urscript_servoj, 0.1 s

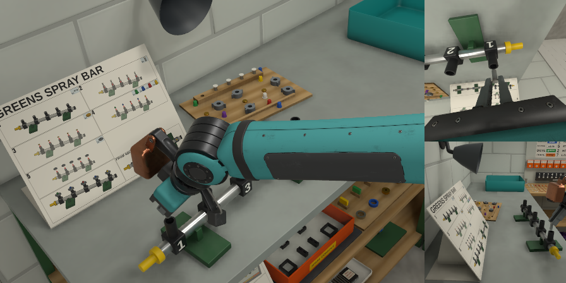R joints -36 -20 124 -11 42 19, 486 274 157, 52 22 -83, -39 92 0, 15. Base. Camera -133 447 782, 72 -33 -61, -49 -87 -10
servoj([-0.6281, -0.3508, 2.1715, -0.1879, 0.7408, 0.3264])
rq_move(221)
set_base([0.000, 0.000, 0.0000])

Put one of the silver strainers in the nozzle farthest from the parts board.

servoj([-0.6307, -0.3514, 2.1777, -0.1911, 0.7359, 0.3311])
rq_move(226)
